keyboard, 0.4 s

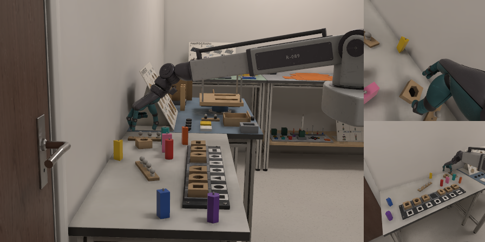R -142 424 1792, 0 100 1, -95 0 -32, 70, tips 15 5 122, 24 90 123, 6 90 123, -8 31 78, -18 32 70. Base. Camera 504, 0 22 98, 100 -2 0

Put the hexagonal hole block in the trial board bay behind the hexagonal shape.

> f33 s1 x1 thumb 0 1 0
